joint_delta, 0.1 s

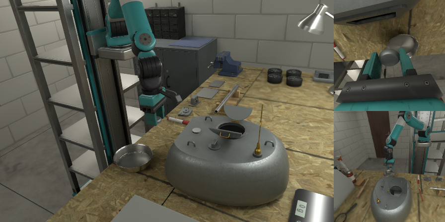R joints 40 54 91 0 34 -45, 621 -429 1077, 0 0 -100, 8 -100 0, 43. Torso joints 927. Camera 1098 -1082 1529, -48 74 -47, 86 51 -8

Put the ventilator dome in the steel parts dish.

R548513546502443451490
